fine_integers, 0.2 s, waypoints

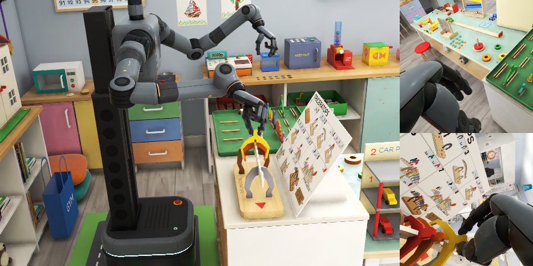R 489 -617 224, -6 -57 -82, 92 -35 17, 1, tips 16 34 123, 24 58 125, 6 45 63, -14 43 56. L 633 275 255, -21 -24 -95, -92 36 12, 42, tips 17 -17 124, 26 -76 125, 6 -76 124, -13 -40 66. Base. Camera 344 -1961 814, -2 92 -40, 100 0 -6
48867,-61701,22406,21952,14237,-5282,126,1637,3378,12293,2449,5820,12492,560,4489,6346,-1353,4251,5648,63302,27469,25504,16103,-23138,1101,4233,1700,-1742,12371,2619,-7616,12504,560,-7633,12448,-1313,-4036,6621,0,0,0

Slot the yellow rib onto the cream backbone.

48889,-61689,22262,21913,14253,-5243,0,1868,4186,12117,2353,4892,12143,560,4444,6372,-1342,4256,5641,63297,27473,25479,16098,-23135,1104,4222,1693,-1695,12373,2672,-7617,12504,560,-7683,12443,-1321,-4035,6631,1,-5,2
